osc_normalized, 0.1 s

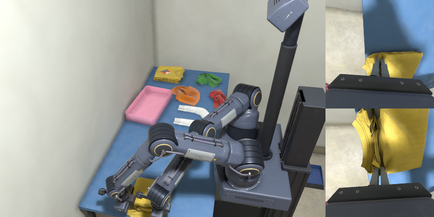R 385 283 34, 7 -30 -95, -4 -95 30, 5. L 526 277 34, -9 -29 -95, -4 -96 29, 4. Base. Camera 179 990 1159, 20 -77 -60, -97 -22 -3

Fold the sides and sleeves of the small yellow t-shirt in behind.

[0.000, 0.000, 0.000, 0.000, 0.000, 0.000, 0.87, 0.000, 0.000, 0.000, 0.000, 0.000, 0.000, 1.00, 0.000, 0.000, 0.000]
